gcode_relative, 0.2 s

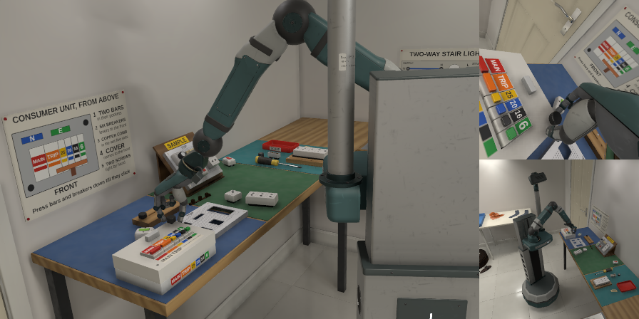R 93 603 83, 2 0 -100, 5 100 0, 17, tips 15 26 124, 15 71 125, 7 44 63. Base. Camera -953 240 586, 94 15 -31, 14 -99 -6

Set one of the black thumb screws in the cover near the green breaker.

G91 G1 X0.0 Y0.0 Z0.0 A0.0 B0.0 C0.0 S22.2
M100 (thumb) 0.1 1.6 0.0
M100 (index) 0.0 -1.8 0.0
M100 (middle) 0.0 0.6 2.1
